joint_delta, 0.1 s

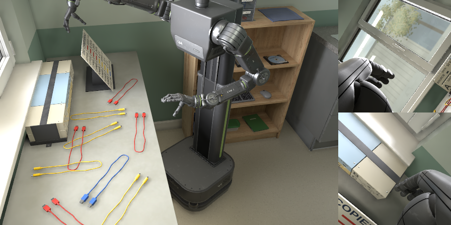R joints 116 12 102 78 -106 -72 -59, 419 -589 1131, -33 18 -93, 81 -44 -38, 81, tips 13 -10 103, 18 89 104, 3 90 105, -10 90 102, -24 88 86. L joints -44 9 -6 128 -52 22 40, 338 105 935, 82 -28 -49, -37 40 -84, 81, tips 13 10 103, 18 -89 104, 3 -90 105, -11 -90 102, -24 -88 86. Torso joints 786. Base. Camera 1074 956 1783, -52 -60 -62, -76 65 1

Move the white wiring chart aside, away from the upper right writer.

R502500519518498523487500t500502501i500498501m500497500r500497500l500498501 L500500500500500500500500 B500500500
